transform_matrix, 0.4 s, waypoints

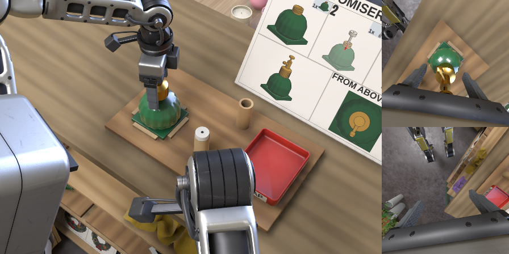R 341 19 261, 0 0 -100, 0 100 0, 110. L 317 474 121, 0 0 -100, 32 95 0, 86. Camera 267 -225 883, 11 60 -79, 99 -16 1
right matrix: -1.000 0.000 0.000 0.341 0.000 1.000 0.000 0.019 0.000 0.000 -1.000 0.261; gripper: 0.110
left matrix: -0.947 0.322 -0.003 0.317 0.322 0.947 -0.001 0.474 0.002 -0.002 -1.000 0.121; gripper: 0.086

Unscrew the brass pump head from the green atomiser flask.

right matrix: -1.000 -0.001 0.000 0.341 -0.001 1.000 0.000 0.019 0.000 0.000 -1.000 0.261
left matrix: -0.516 0.857 -0.002 0.317 0.857 0.516 0.000 0.473 0.001 -0.002 -1.000 0.121
